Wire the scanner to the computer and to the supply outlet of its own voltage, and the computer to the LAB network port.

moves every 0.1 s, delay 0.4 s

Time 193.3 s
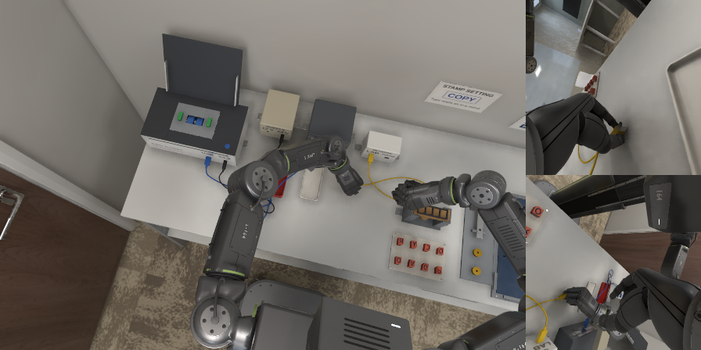C572 R589732318472574562421519442017t513518605i513560606m505536562r492534555l482533550e651708242 L569787334536593512457505590002t512472604i513452606m506463558r491466553l483467548e493711313

Lm500500498r500500498
hold
hold
Lm500499499r500499499l500499499
hold
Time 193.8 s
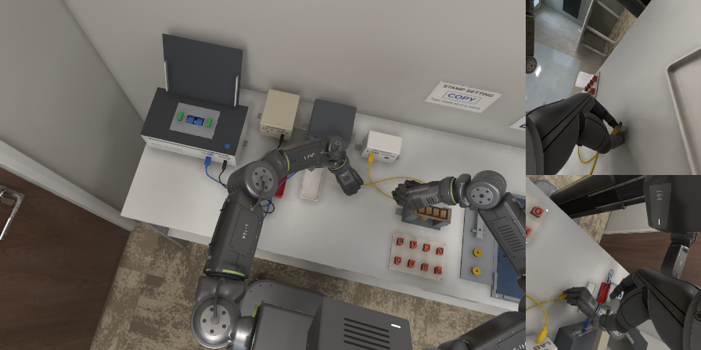C572 R589732318472574562421519442017t513518605i513560606m505536562r492534555l482533550e651708242 L569787334536593512457505590002t512472604i513452606m506463555r492466550l482467545e493711313

L498499499
hold
Lr500499499l500499499
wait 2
L498486499501501500500t502482494i503518492r500499499e496496502
L498473499503502499500t503481493e489487504
L497467498511506497500i503519491
L496469497518510495500
L496474496523513494500
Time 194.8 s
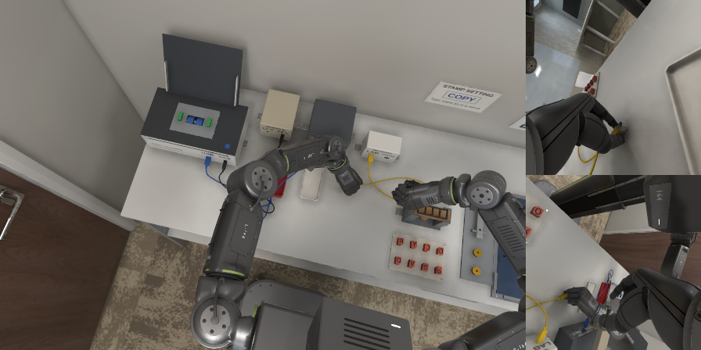C572 R589732318472574562421519442017t513518605i513560606m505536562r492534555l482533550e651708242 L569787334536593512457505590003t512472604i513452606m506462553r492465547l482465542e493711314

L496477497525514493500t507482493
L496480497526514493500
L495481497526514493500i503518492
L495482498525514493500
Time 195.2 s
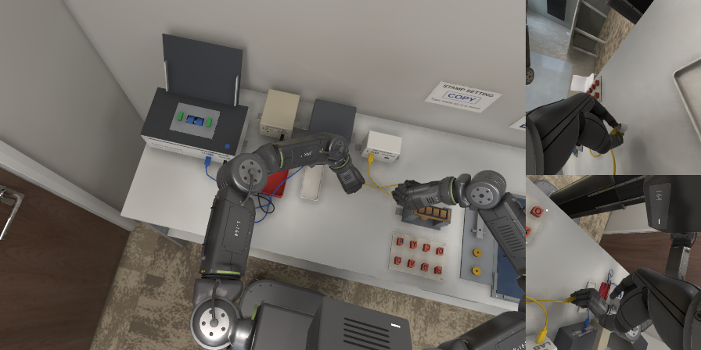C572 R589732318472574562421518442017t513518605i513560606m505536562r492534555l482533550e651708242 L568776334540589522464493593002t510472604i513453605m506462553r492464547l482465542e487704315

L495483498525514493500
L495485498525515493500
L495486498526515493500
L495486498526514493500
